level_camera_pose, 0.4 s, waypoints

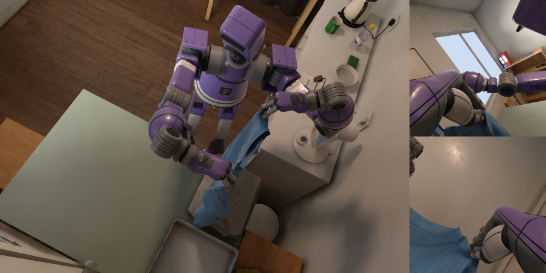R 228 916 265, 60 75 -29, 67 -66 -32, 0, tips 14 39 125, 22 48 125, 6 49 127, -12 47 122. L 346 915 505, -50 86 -5, 86 51 9, 0, tips 16 -40 125, 21 -51 126, 5 -51 126, -13 -47 122. Base. Camera 2426, 15 91 40, 99 -16 0
R557729316560575471567434468000t500500500i500500500m500500500r500500500 L587729376450586495586551509000t500500500i500500500m500500500r500500500 B500500500

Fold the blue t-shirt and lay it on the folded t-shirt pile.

R557729317560575471567433468000t505538480i497480490m499487493r500501500 L586728377450586495586551509000t504464480i498523488m499511494r500499500 B501500500
